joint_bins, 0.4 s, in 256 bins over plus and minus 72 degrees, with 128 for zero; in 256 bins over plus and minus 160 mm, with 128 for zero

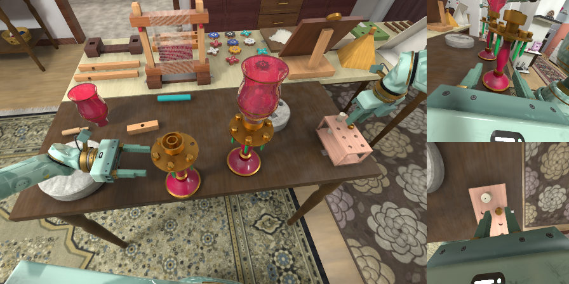R joints 86 33 -102 36 -99 77 -39, 641 -391 112, 14 5 -99, 33 -94 0, 30. L joints 26 59 -52 83 -40 72 -140, 410 235 110, 16 -98 -11, -99 -17 0, 66. Torso joints 347. Base. Camera 136 9 600, 59 7 -80, 12 -99 0

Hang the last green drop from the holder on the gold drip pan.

124 124 130 120 130 125 125 70 128 128 128 128 128 128 128 153 128 128 128 128
